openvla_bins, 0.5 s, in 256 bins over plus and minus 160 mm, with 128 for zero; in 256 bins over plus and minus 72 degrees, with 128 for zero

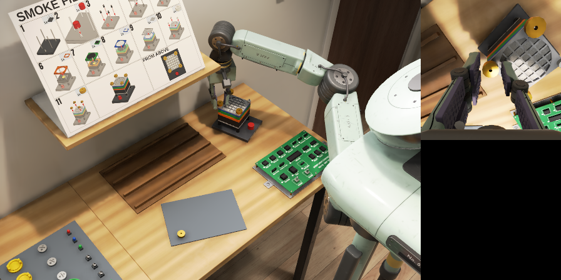R 32 -130 1584, -1 70 71, 98 -15 16, 27. Base. Camera 1164, 1 -70 -71

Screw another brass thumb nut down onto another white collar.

127 128 128 128 90 90 30 128 128 128
